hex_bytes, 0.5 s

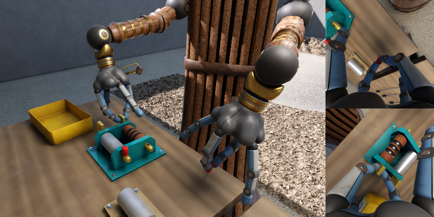R -153 395 719, 23 93 -29, -78 0 -62, 8, tips 0 -13 180, 142 0 161, 0 14 180, -143 0 160. L 125 397 467, -39 92 1, 74 31 59, 10, tips 0 14 177, 115 0 177, 0 -16 178, -116 0 177. Base. Camera 482, 0 45 89, 100 1 0

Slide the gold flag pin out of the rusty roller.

80D8047FA800800800FFF8009756D273B80089E8016176248C38008A08027FC80F800800800FF980080C801800800800800800800800800800800800800
